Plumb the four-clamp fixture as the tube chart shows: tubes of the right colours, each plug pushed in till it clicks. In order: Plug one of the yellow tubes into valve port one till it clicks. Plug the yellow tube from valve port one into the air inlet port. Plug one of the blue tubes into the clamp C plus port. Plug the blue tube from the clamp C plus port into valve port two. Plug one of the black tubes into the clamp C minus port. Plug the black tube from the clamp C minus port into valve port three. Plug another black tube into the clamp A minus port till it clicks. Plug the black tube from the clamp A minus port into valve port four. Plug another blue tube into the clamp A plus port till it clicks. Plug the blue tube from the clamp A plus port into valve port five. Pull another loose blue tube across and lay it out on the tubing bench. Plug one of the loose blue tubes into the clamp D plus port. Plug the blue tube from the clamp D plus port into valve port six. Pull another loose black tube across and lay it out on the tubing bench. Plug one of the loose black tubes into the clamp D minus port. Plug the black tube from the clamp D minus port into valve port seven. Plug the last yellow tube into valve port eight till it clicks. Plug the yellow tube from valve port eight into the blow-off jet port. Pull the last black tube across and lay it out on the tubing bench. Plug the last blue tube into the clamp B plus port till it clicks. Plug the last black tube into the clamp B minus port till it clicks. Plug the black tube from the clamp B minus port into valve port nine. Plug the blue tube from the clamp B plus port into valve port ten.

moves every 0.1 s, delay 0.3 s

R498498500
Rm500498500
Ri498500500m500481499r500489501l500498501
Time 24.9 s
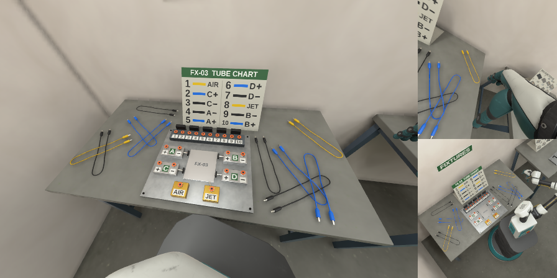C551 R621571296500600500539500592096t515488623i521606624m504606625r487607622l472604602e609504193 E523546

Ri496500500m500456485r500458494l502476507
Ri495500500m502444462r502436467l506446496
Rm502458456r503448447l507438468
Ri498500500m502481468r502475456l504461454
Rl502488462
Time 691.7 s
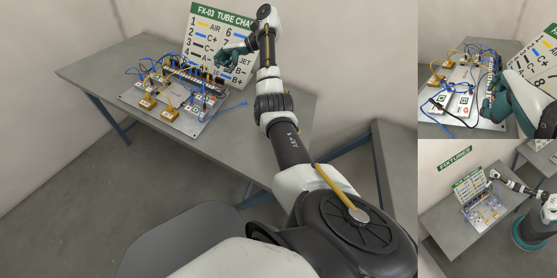C557 R520582396463584461425498567011t517529606i517566607m506543575r490540566l478539559e553567324 E473548

B498500480
hold
hold
hold
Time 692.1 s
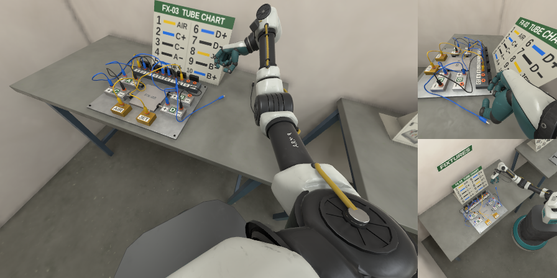C557 R520582396463584461426498567011t517529606i517566607m506543575r490540566l478539559e552567324 E473548

hold
hold
hold
hold
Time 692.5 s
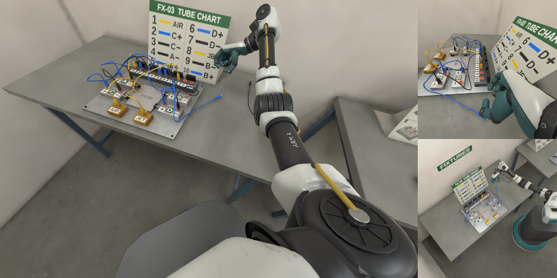C557 R520582396463584461425498567011t517529606i517566607m506543575r490540566l478539559e553567324 E473548

R505493501504498497500
R512488505508496493500
R521486511514494488500
R528490514517492485500
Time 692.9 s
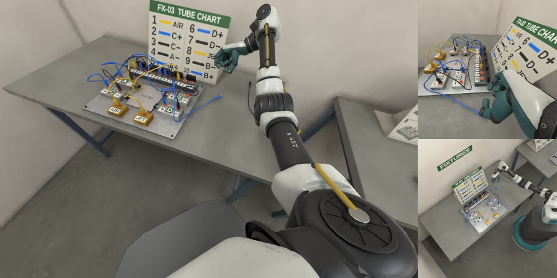C557 R520582396463584461425498567011t517529606i517566607m506543575r490540566l478539559e552567324 E473548

R534493517521491484500
R537496519522491484500
R539497520523491484500
R538497520523491485500
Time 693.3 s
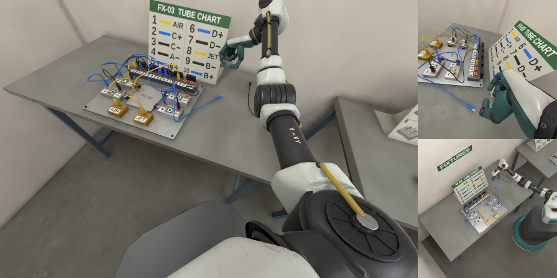C557 R530579402481595477419498559011t517529606i517566607m506543575r490540566l478539559e550557327 E473548

R538498519524491486500
R537500518525491487500
R535506517525490488500
R532513516525490489500
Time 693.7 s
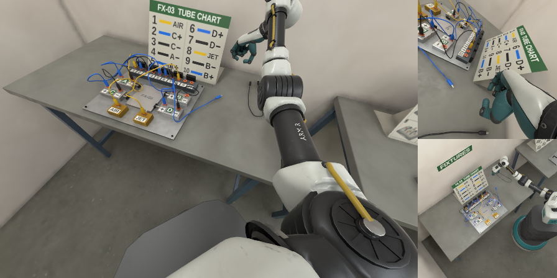C557 R547578413503600507412499548011t517529606i517566607m506543575r490540566l478539559e553555326 E473548

R529528514526491490500
R524540511525492491500
R517547507522492493500
R511543504518493495500
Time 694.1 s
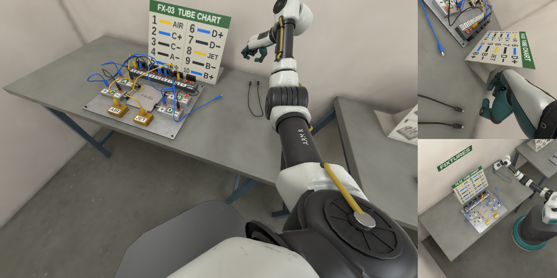C557 R560581421515591538407500536011t517529606i517566607m506543575r490540566l478539559e560563324 E473548

R506534501511496498500
R502524499
R500513499501500500500
R499506498
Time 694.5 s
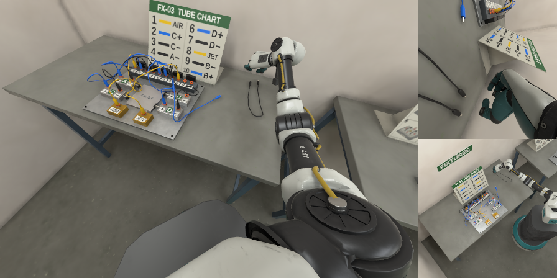C557 R568598426518573566403501526011t517529606i517566607m506543575r490540566l478539559e572579314 E473548

R499501498
hold
hold
hold
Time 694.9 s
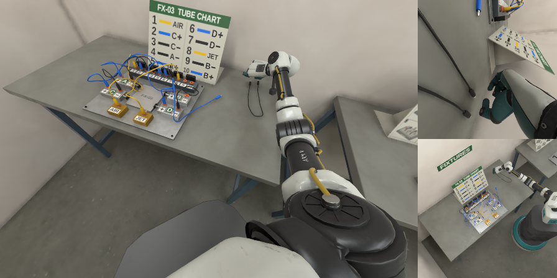C557 R569606427517571569403500525011t517529606i517566607m506543575r490540566l478539559e574582312 E473548

R499505498
R500512498500499500500
R500516498
R500514498
R499512498
